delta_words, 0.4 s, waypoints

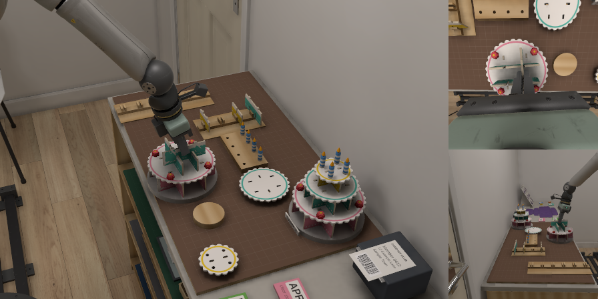R -90 878 1121, 23 97 12, 44 0 -90, 3. Base. Camera 1004, 1 62 79, 100 -1 0

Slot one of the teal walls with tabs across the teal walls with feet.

R down 5 tipaway 0 close 3 B500500500
